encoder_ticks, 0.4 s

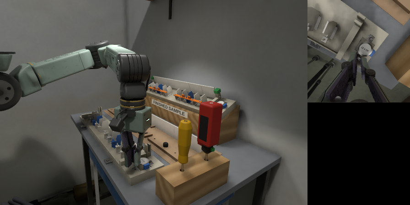R joints -14 106 88 120 75 84 47, 506 -304 59, 0 0 -100, 47 -88 0, 8. Torso joints 618. Base. Camera 276 -690 339, 59 76 -26, 79 -61 1
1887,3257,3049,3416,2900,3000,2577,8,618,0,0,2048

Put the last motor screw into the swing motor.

1890,3247,3067,3421,2918,2989,2573,0,618,0,0,2048
